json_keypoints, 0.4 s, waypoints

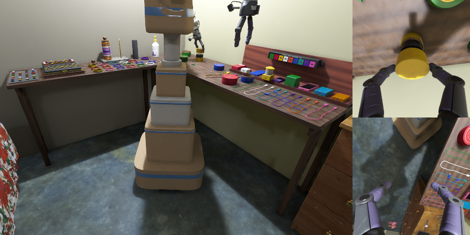R 307 -338 1033, 0 0 -100, 64 77 0, 89, tips 0 -53 146, 0 53 146. L 241 611 840, 34 18 -92, -46 89 0, 69, tips 0 45 146, 0 -40 147. Base. Camera 37 -1197 1142, 0 87 -49, 100 1 3
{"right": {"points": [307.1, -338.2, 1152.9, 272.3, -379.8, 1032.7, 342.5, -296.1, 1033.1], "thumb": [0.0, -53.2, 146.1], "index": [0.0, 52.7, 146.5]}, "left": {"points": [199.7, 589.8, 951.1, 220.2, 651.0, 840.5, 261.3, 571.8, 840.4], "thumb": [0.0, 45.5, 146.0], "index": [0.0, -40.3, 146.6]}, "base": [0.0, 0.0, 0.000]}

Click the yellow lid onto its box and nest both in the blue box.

{"right": {"points": [307.1, -338.3, 1152.9, 272.3, -379.9, 1032.7, 342.5, -296.2, 1033.1], "thumb": [0.0, -53.3, 146.1], "index": [0.0, 52.7, 146.4]}, "left": {"points": [197.4, 589.0, 907.8, 221.5, 643.5, 797.3, 255.7, 577.5, 797.2], "thumb": [0.0, 42.3, 145.8], "index": [0.0, -35.7, 146.1]}, "base": [-0.1, 0.1, 0.000]}
